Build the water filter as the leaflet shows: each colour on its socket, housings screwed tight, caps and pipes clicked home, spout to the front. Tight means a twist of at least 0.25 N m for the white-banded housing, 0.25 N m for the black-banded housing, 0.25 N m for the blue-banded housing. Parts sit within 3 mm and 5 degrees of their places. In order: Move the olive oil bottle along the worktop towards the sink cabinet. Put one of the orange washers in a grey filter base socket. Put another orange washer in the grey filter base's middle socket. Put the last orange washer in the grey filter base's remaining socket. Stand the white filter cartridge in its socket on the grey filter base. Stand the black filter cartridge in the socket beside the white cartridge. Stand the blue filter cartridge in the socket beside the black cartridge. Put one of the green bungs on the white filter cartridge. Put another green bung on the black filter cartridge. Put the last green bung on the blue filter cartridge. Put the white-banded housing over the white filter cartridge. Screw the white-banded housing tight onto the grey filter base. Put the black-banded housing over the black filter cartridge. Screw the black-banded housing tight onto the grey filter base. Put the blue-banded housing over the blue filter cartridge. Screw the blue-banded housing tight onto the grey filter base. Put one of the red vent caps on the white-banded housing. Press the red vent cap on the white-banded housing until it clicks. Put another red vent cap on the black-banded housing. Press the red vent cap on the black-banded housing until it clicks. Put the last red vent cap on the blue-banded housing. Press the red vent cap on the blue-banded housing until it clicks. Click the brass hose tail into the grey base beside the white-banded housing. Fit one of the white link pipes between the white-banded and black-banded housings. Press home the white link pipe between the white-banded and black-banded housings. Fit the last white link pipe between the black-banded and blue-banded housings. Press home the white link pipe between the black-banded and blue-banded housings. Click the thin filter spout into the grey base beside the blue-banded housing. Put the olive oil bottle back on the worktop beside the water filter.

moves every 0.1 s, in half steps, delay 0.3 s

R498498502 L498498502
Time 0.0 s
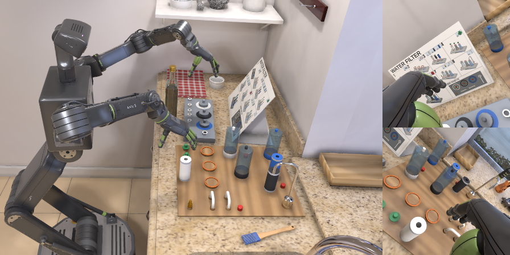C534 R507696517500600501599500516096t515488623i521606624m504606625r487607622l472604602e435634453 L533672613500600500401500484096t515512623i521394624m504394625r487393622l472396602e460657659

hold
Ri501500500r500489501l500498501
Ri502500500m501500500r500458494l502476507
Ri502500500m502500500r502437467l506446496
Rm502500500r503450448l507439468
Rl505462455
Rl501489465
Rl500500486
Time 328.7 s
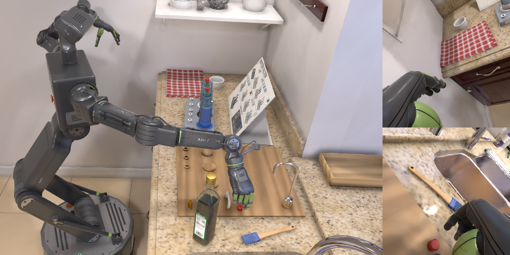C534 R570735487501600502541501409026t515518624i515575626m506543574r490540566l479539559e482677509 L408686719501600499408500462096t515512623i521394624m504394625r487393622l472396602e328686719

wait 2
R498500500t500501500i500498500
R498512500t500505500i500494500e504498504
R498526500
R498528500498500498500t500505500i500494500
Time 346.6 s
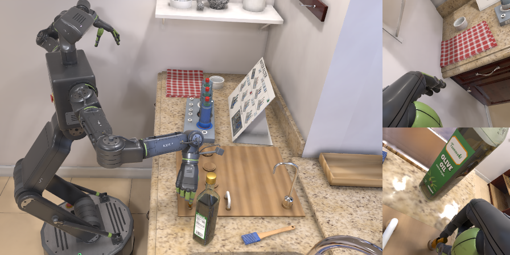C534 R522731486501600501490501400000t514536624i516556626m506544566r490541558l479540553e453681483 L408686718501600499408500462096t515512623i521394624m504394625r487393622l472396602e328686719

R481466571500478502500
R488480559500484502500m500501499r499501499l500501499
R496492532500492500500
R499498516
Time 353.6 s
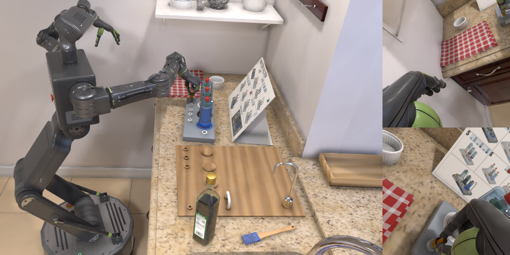C534 R526729674500600504600500502000t515535624i516555626m506545562r490543556l478542551e485679595 L408686719501600499408500462096t515512623i521394624m504394625r487393622l472396602e328686719

R498518496
R498522498
R500526498
R498528498
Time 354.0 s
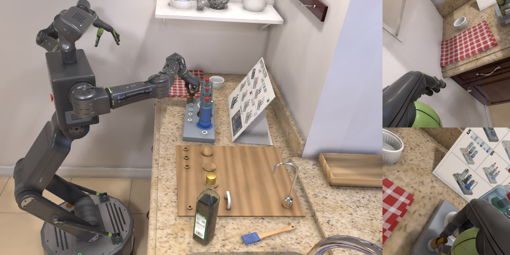C534 R526730674500600505600500502000t515535624i516555626m506545562r490543556l478542551e485680595 L408686719501600499408500462096t515512623i521394624m504394625r487393622l472396602e328686719

R498532496t501518494i503482493
R498534496
R496538498
R498536496
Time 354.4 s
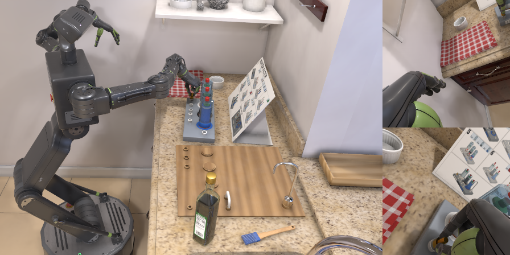C534 R526731674501600505600499502000t515535624i516555626m506545562r490543556l478542551e485681595 L408686719501600499408500462096t515512623i521394624m504394625r487393622l472396602e328686719

R498540496
R498544496
R498548496
R498552496496498504500
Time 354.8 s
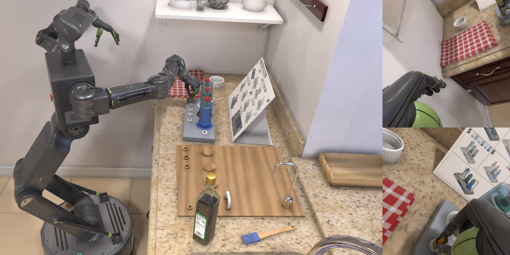C534 R526732674502600505600498502000t515535624i516555626m506545562r490543556l478542551e485682595 L407686719501600499408501462096t515512623i521394624m504394625r487393622l472396602e328686719

R506502502500500502500
hold
hold
hold
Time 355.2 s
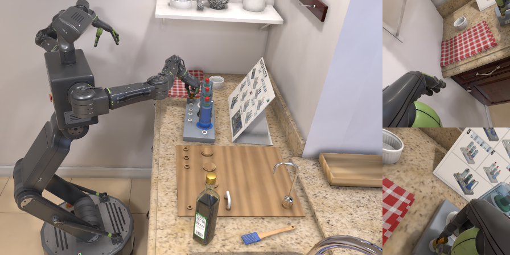C534 R526731674502600506600498502000t515535624i516555626m506545562r490543556l478542551e485682595 L407686718501600499408501462096t515512623i521394624m504394625r487393622l472396602e328686719

hold
hold
R500498498
hold
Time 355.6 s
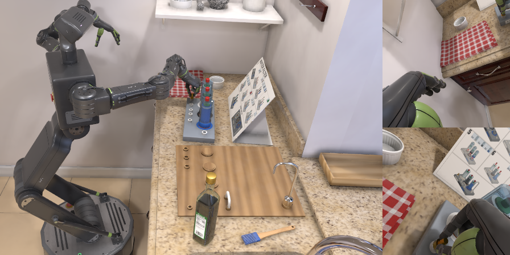C534 R527731675501600506600499502001t514534625i516554626m506545562r490543556l478542551e485682595 L408686719501600499408500462096t515512623i521394624m504394625r487393622l472396602e328686719

Rt503519493i503484493
hold
hold
hold
